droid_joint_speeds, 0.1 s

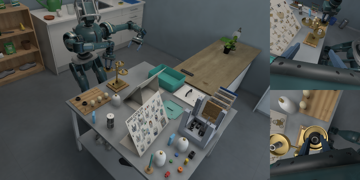R joints 109 21 -102 110 98 -93 -33, 395 -74 232, 11 -23 -97, -87 -50 2, 34. L joints 65 86 -58 111 -41 68 -62, 394 263 309, 14 -81 -57, -99 -17 0, 99. Torso joints 366. Base. Camera 1527 -1063 1193, -48 61 -63, 74 67 8

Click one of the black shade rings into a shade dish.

[-0.07, 0.01, -0.05, 0.03, -0.08, 0.05, 0.03, 1.00, 0.00, -0.01, 0.00, 0.00, -0.01, 0.00, 0.01, 0.10, 0.000, 0.000, 0.000, 0.00]
